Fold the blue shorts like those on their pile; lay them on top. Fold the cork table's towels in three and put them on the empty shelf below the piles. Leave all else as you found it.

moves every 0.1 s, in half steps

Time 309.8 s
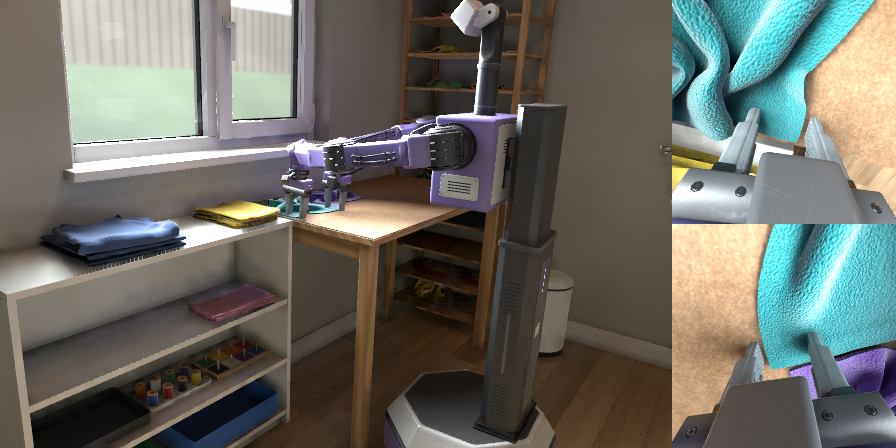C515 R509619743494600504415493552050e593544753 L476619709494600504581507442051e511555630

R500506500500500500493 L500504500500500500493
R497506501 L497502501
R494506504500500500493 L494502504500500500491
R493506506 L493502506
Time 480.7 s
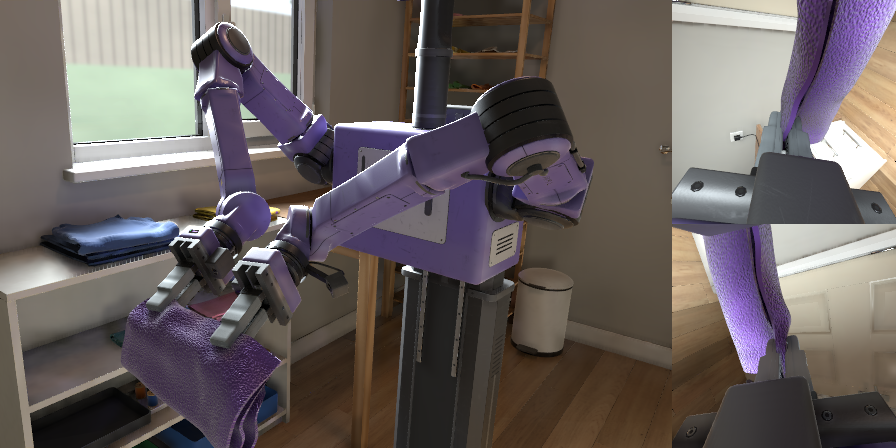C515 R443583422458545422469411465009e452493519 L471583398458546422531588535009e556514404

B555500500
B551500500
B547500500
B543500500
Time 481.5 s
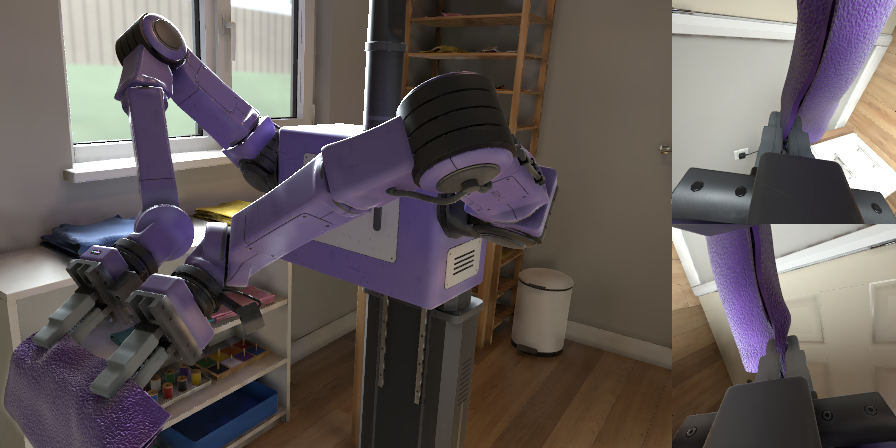C515 R420583397458545422469411465009e428493492 L448583372458546422531588535009e532514377

B516500500
B510500500
hold
B501500497
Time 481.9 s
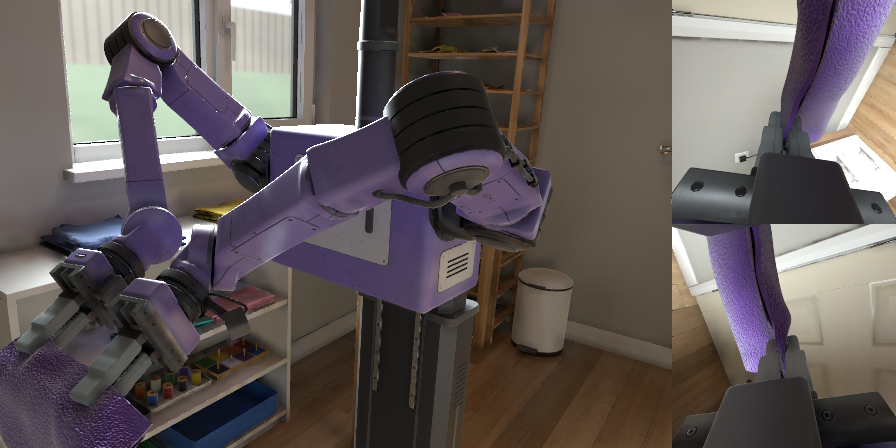C515 R418583394458545422469411465009e424493488 L445583369458546422531588535009e528514373

B501500490
B503500482
B505500474
L496500500 B506500467
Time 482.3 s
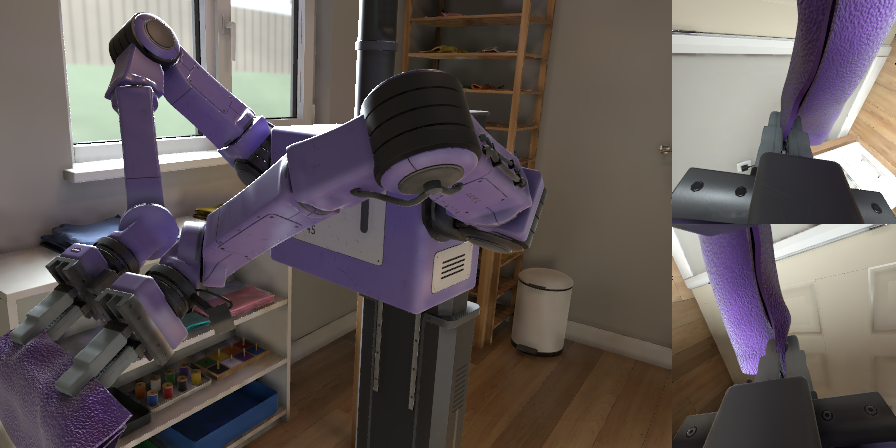C515 R412583400453545424467411467009e424493492 L438583374453545424533589533009e523514372

R497500501 B507500460
B509500453
B510499447
B511499441
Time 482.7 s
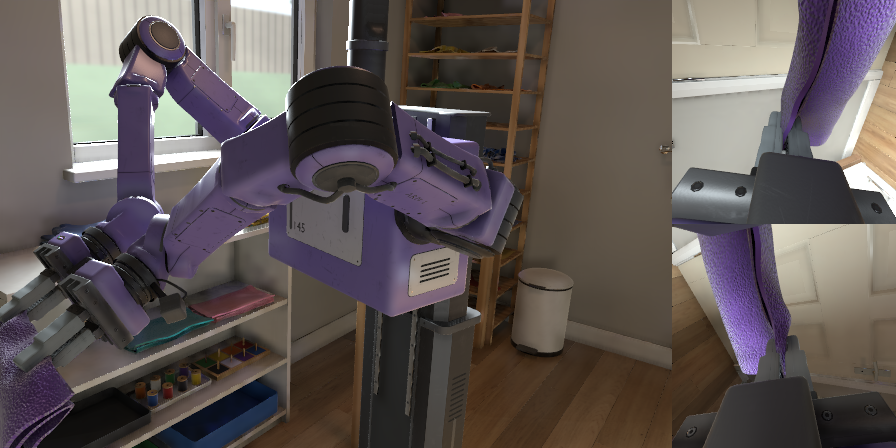C515 R398583415443545432463411472009e424493504 L420583385443545432537589528009e505514372

B512499436
R499500502 L499500502 B513499431
B513499427
B514499423
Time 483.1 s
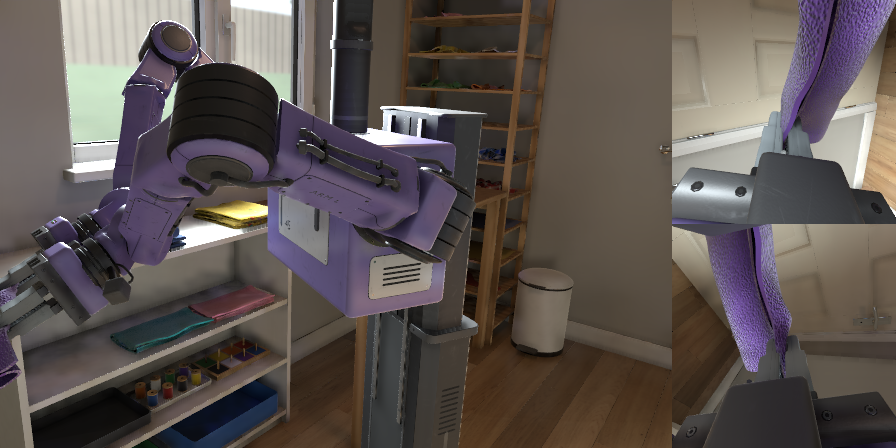C515 R383583440430545445458411480009e426493521 L398583406430546445542589520009e479515376

R501500503499502497500 B515499420
B516499417
B516499415
L501498503500502500500 B516499414
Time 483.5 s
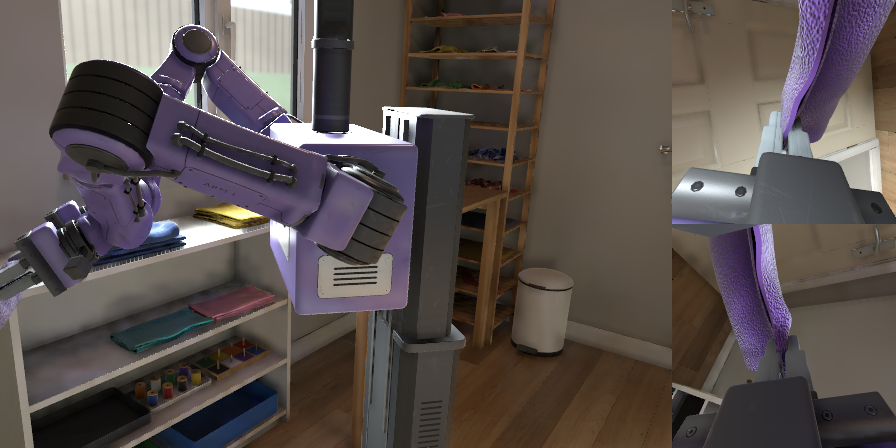C515 R372583473419546464454412492009e433493541 L378583436419546463546588509009e450515387

B516498413
B516498413
B515498415
B515498417
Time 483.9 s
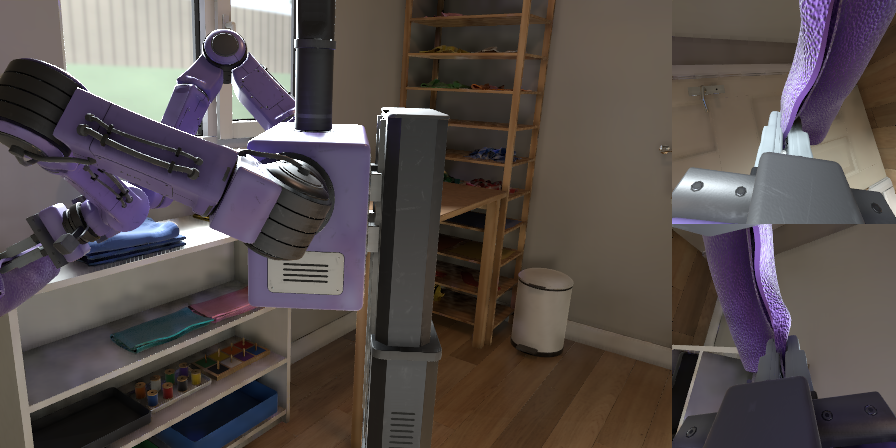C515 R369583509413546485453412504009e445493559 L366583472412546486547588497009e423514405

R502498501 B515498419
B515498422
L500500500 B514499426
B513499430
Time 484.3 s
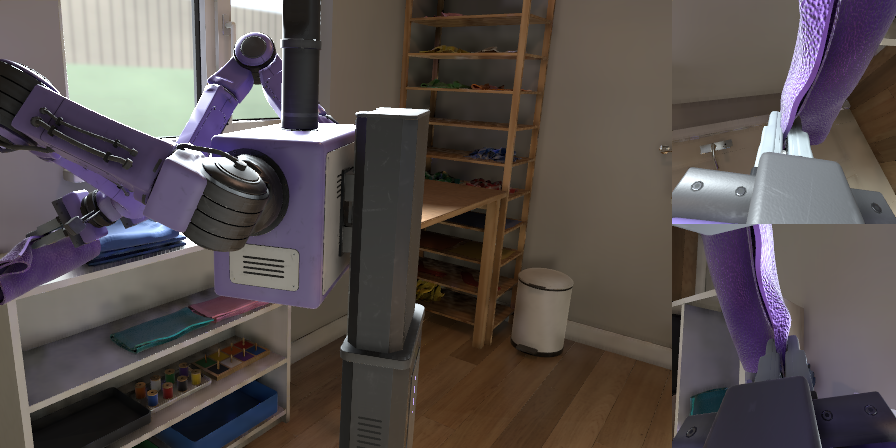C515 R374583540411546505455412514009e461493573 L363583505411546506545588486009e403514428

L501500498 B512499433
R501498498 B511499438
B510499444
B509499450
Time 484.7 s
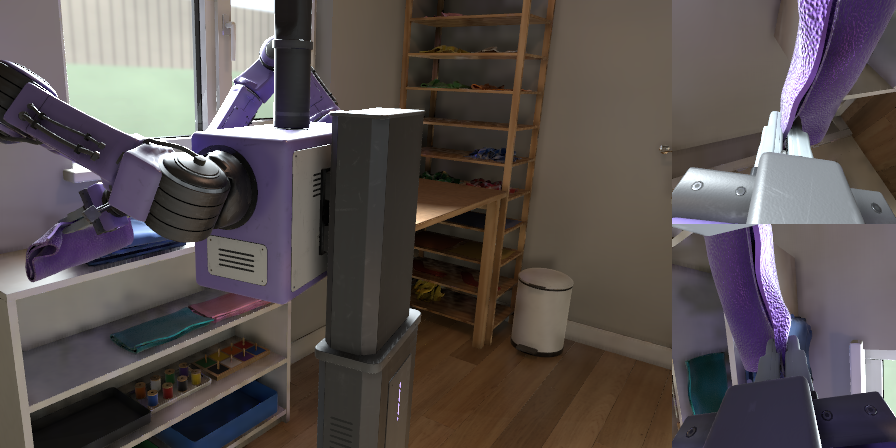C515 R383583564414546521458412522009e474493580 L366583531414546522541588479009e391514449

R499500497 B508499456
L499498497 B507499463
B506499471
B504499478
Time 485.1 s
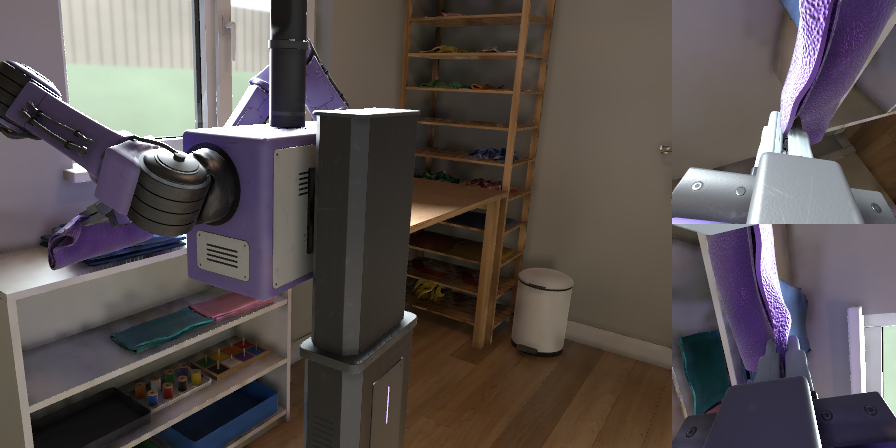C515 R390583576416546530461412526009e483493584 L369583546416546530539588474009e386514463

L501500498 B502499485
R499498497 L500500496500498500500 B501499492
hold
hold
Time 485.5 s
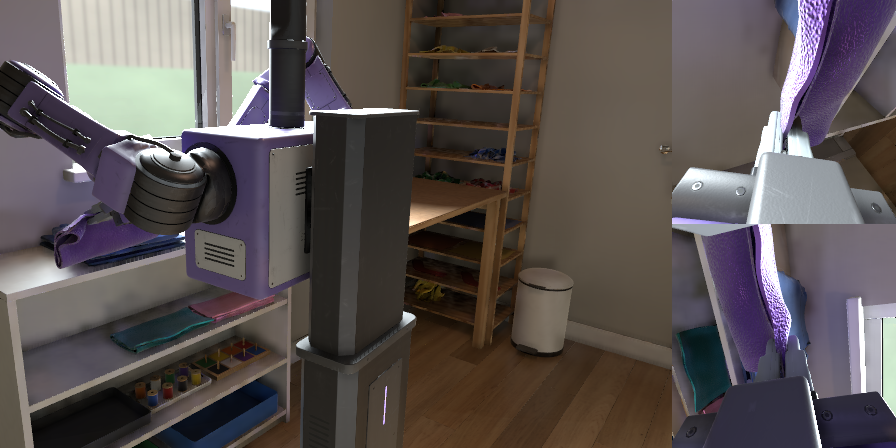C515 R391583578417546532461412527009e485493584 L370583548417546531539588474009e385514466

hold
hold
B500500500
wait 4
R500502500 L500502500
R500508500e500510500 L500508500e500510500
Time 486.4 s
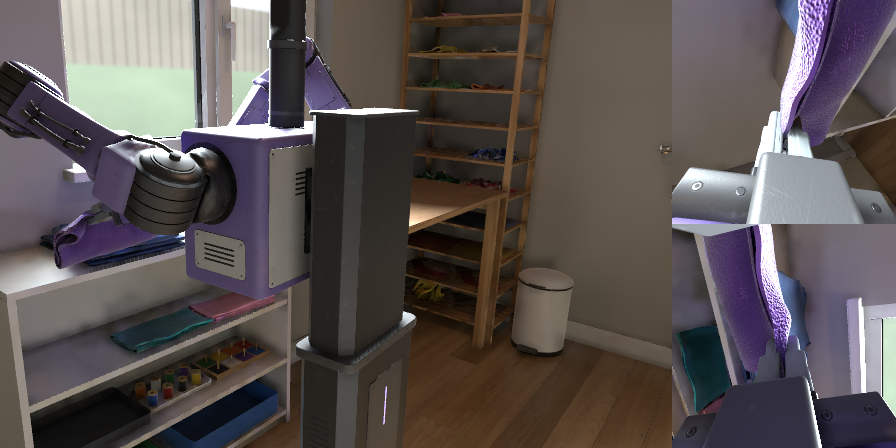C515 R391583578417546532461412527009e485493584 L370583548417546531539588474009e385514466

R500518500e500520500 L500518500e500520500
R500530500e503530499 L500530500e500530500
R500538500e500538500 L500538500e500538500
R500546500e499546502 L500546500e500544500
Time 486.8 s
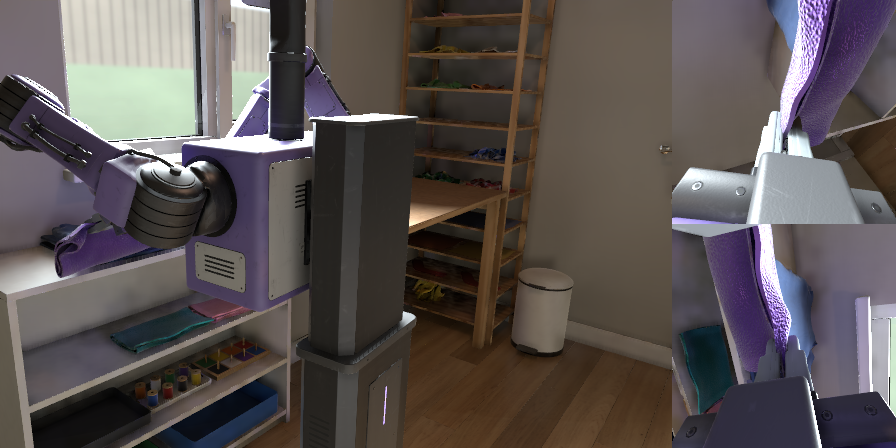C515 R391589578417546532461412527009e485498584 L370589548417546531539588474009e385519466

R500554500e497552503 L500552500e499550502
R500558500e496556505 L500558500e500552504
R500556500e497554503 L500558500e500552504
R500550500e499550502 L501552498e499550502
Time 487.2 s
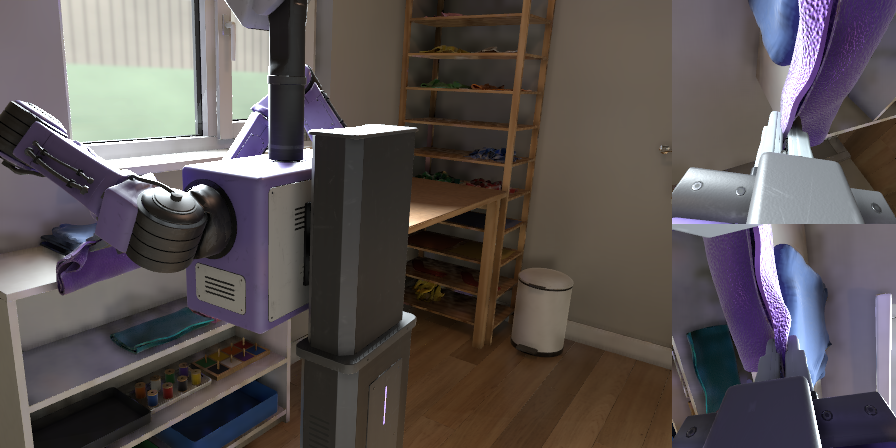C515 R391600578417546532461412527009e484508585 L370600548417546531539588474009e385529467

R502548501e500548500 L501548498e500548500
R502548501e500548500 L501546498e500548500
R500546500e502548501 L500546500e500546500
R500546500e502548501 L500546500e500548500
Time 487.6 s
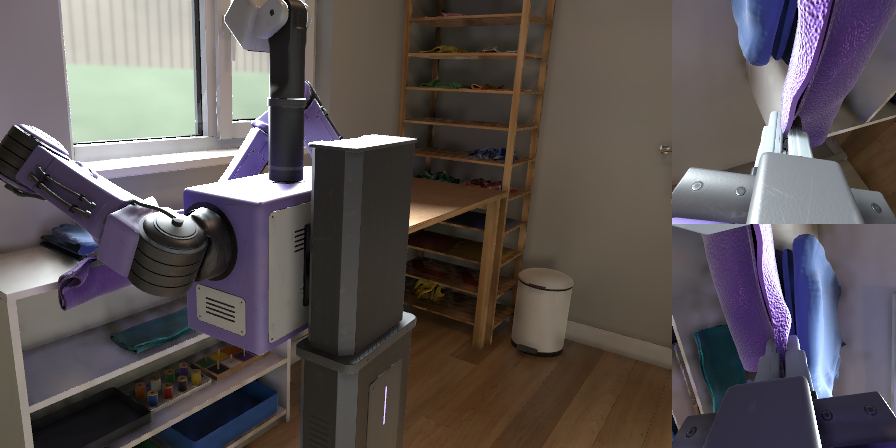C515 R391609578417546532461412527009e484517585 L370609548417546531539588474009e385538467

R500544500e503546499 L500546500e500546500
R501548498e500548500 L500548500e500548500
R501546498e500548500 L500546500e500548500
R500546500e502548501 L500546500e500548500
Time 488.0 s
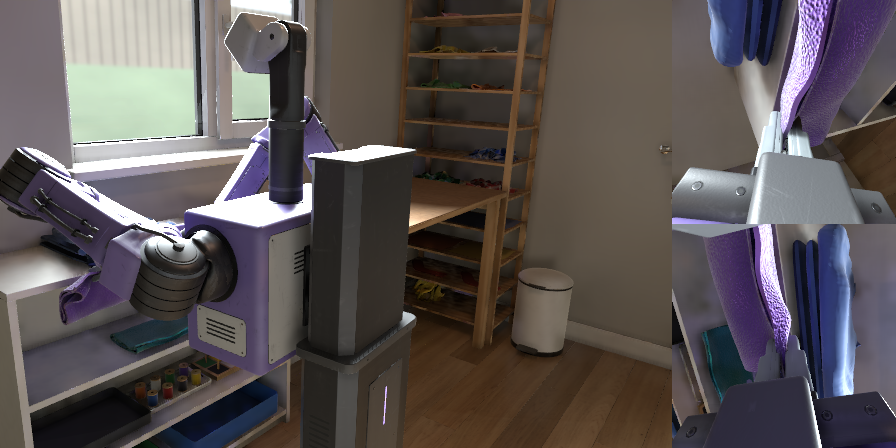C515 R391618578417546532461412527009e484526585 L370618548417546531539588474009e385547467

R500548500e502548501 L500548500e500548500
R500550500e499550502 L500550500e500550500
R500548500e500548500 L500548500e500548500
R500548500e500548500 L500548500e500548500
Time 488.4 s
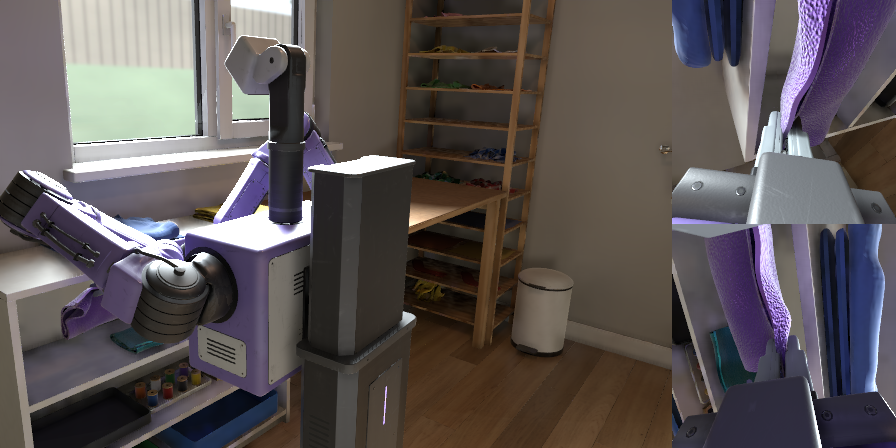C515 R391627578417546532461412527009e484535585 L370627548417546531539588474009e385556467

R500546500e503548499 L501546498e500546500
R500548500e502548501 L501546498e500548500
R500546500e502548501 L500546500e500548500
R500546500e502548501 L500546500e500548500
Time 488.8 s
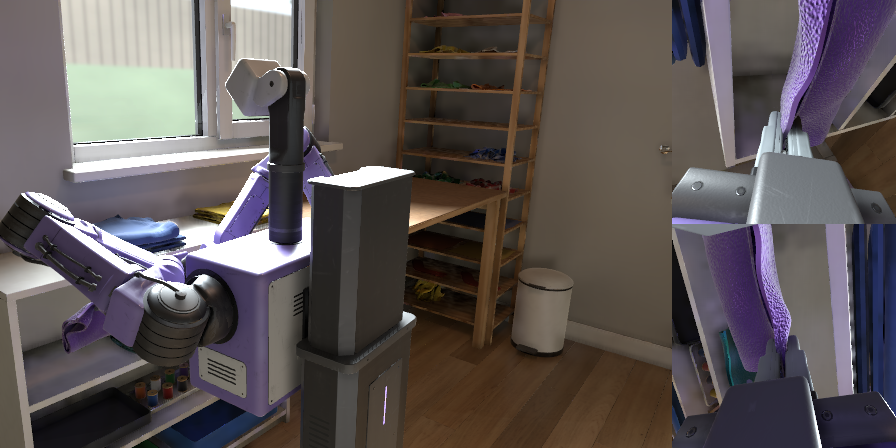C515 R391636578417546532461412527009e484544585 L370636548417546531539588474009e385565467

R502548501e500548500 L500550500e500550500
R502550501e500548500 L502550501e500548500
R500548500e500548500 L500548500e500548500
R500548500e500548500 L500546500e500548500
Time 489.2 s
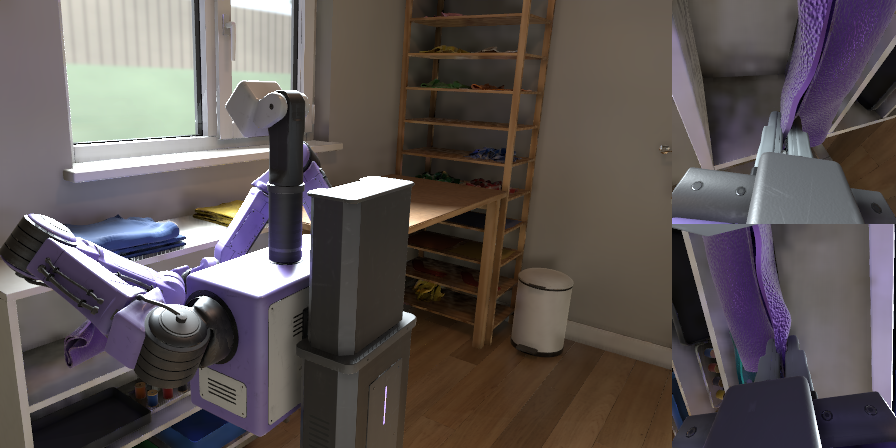C515 R391645578417546532461412527009e484553585 L370645548417546531539588474009e385574467

R500546500e502548501 L500546500e500548500
R500546500e502548501 L500546500e500548500
R500540500e505544498 L500540500e501546498
R500532500e507536494 L500532500e500540496
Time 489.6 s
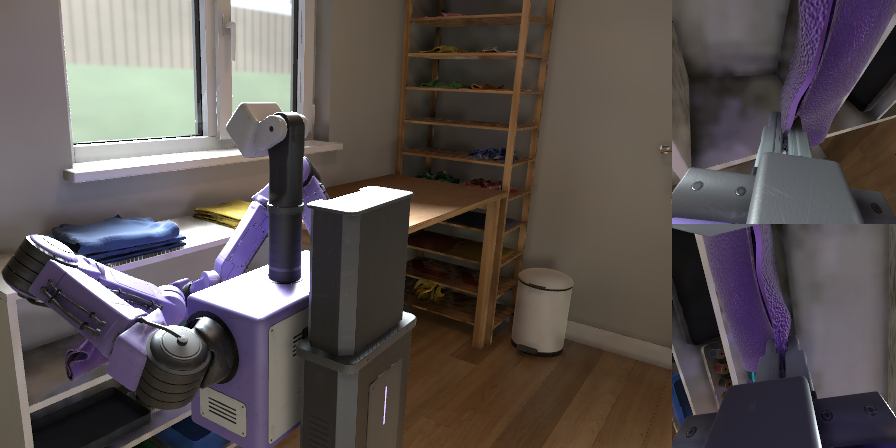C515 R391653578417546532461412527009e485562585 L370653548417546531539588474009e385583467

R501522498e506526496 L501522498e500528496
R501514498e503516499 L501514498e501516498
L500506500
hold
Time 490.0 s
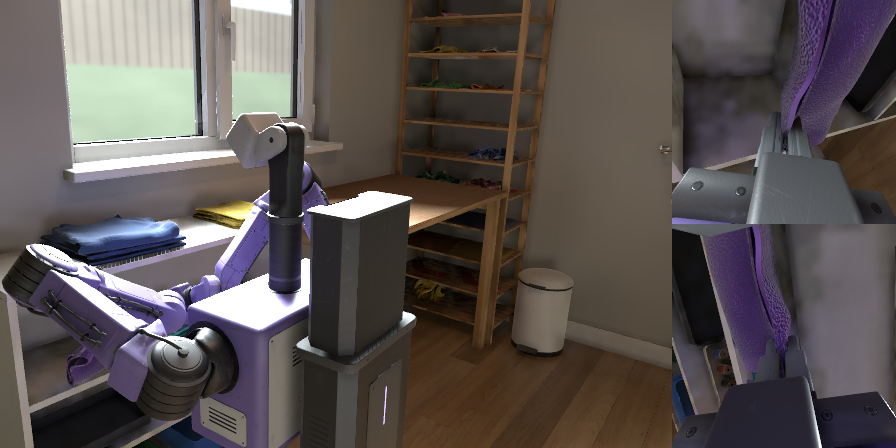C515 R391655578417546532461412527009e486566584 L370655548417546531539588474009e385587466

hold
hold
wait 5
R479500508501502503500 L479500508501502503500
R459500514504504506500 L456500515504504506500
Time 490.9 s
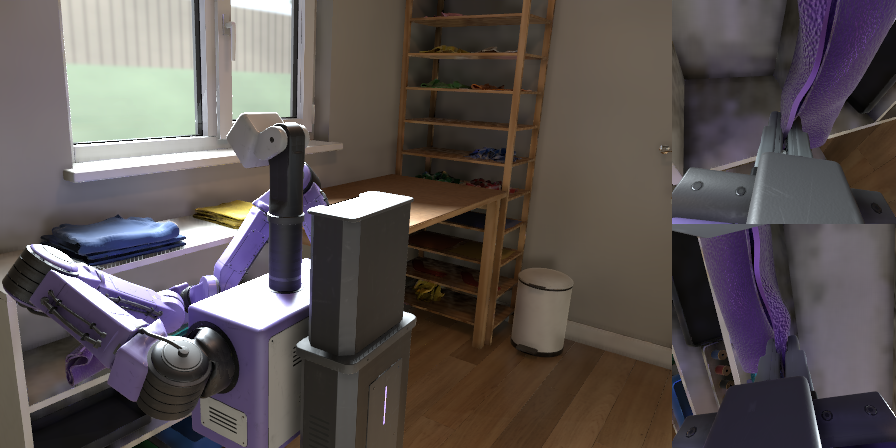C515 R389655579417545532462411527009e485566584 L368655549417545532538589474009e385587466

R443502521505504509500 L440500522506504507500
R443500521507504510500 L437500523505504509500e488520492
R443498521507504510500 L439498523505504509500
R444498519507504510500 L439500523505504509500
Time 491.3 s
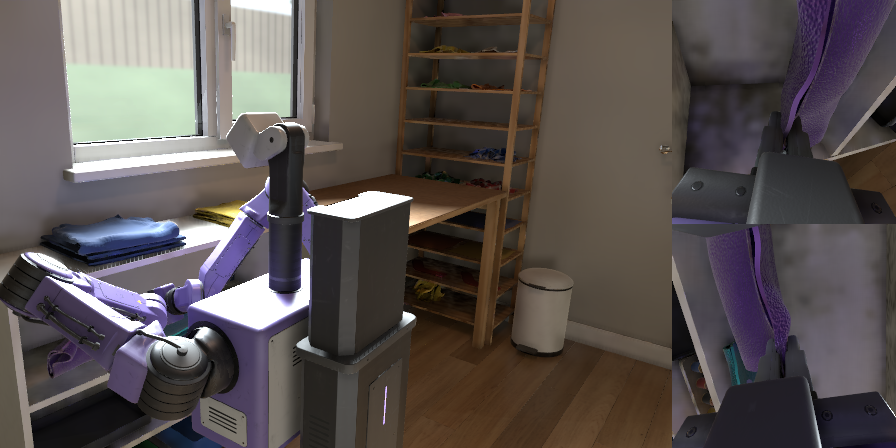C515 R378655583415539536468408524009e478570583 L357656553415539535533592476009e383590465

R444500519505504509500 L439500523508504508500
R445500521505504509500 L439500523508506508500
R443500521506504507500 L440500522507506510500
R443500521508504508500 L440498522505506509500e493520501
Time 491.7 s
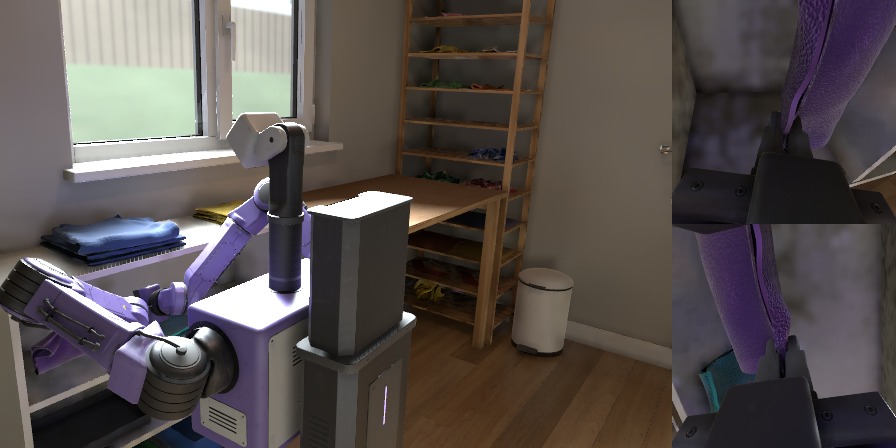C515 R367656587415534540472406521009e471576582 L345656557414533539527594479009e382592465

R444500519507504510500 L439500523505504509500
R445500520507504510500 L439500523506504507500
R448502523 L445502526506502507500
R452504529503502503500 L452504529
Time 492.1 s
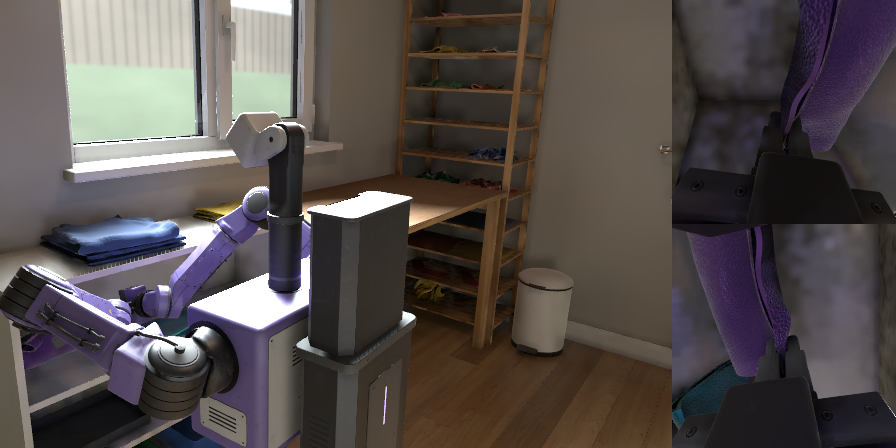C515 R357656590414529542477404518009e464581580 L334656562414528542523596482009e381596466

R455506533503500503500 L455506533503502503500
R455506533 L455504533503502503500
R453506532503500503500 L455506533
R453504532 L455506533503500503500e508532527
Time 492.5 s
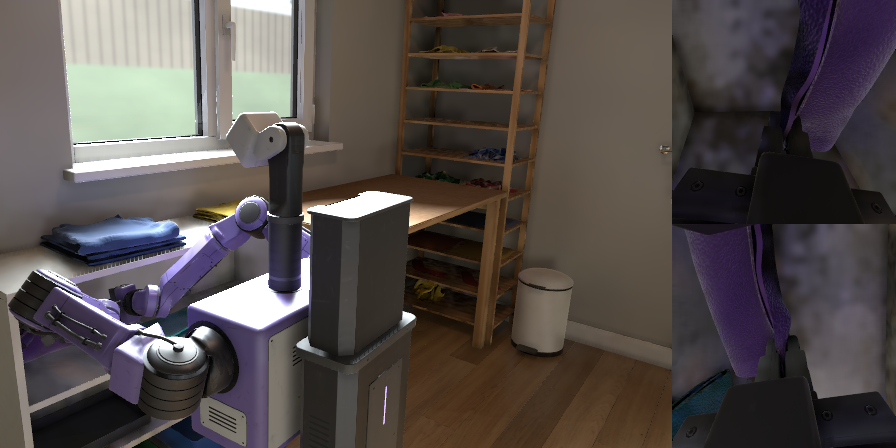C515 R348657597414527543479404517009e460587579 L325657568414526543521596483009e383600471

R455506533503500503500 L455506533e508536527
R455506533 L455506533503500503500
R455508533502500505500 L455506533
R459506528 L458508530
